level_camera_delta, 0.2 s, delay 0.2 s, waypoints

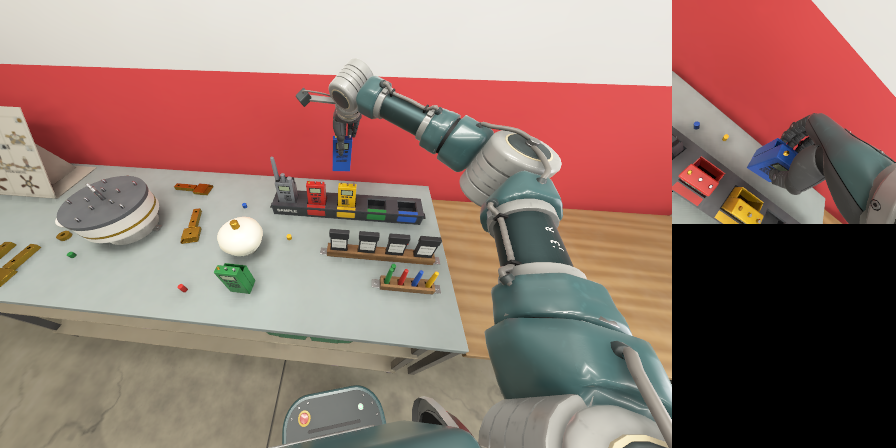R 13 366 606, 0 100 0, -3 0 100, 34, tips 15 21 124, 21 70 125, 5 70 125, -13 69 122, -27 88 110. Base. Head -9 50. Camera 1379, 0 77 64, 100 0 0

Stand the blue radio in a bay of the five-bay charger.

R555492479500498500486t500528492i499484495m500491498r500496499l500501500 B500500500
